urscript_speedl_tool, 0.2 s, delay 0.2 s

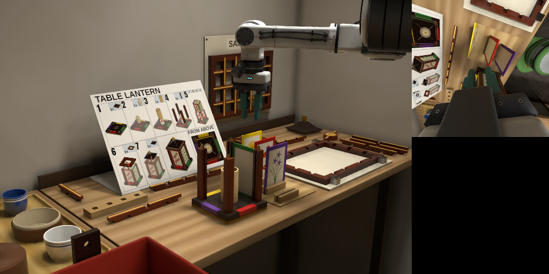R 129 297 1266, 0 100 -1, 93 0 -37, 26. Base. Camera 511, 0 28 96, 100 0 0

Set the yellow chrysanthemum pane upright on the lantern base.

speedl(in_tool([0.066, -0.037, 0.077, 0.00, 0.00, 0.57]), a=5)
rq_move(183)
set_base([0.000, 0.000, 0.00])
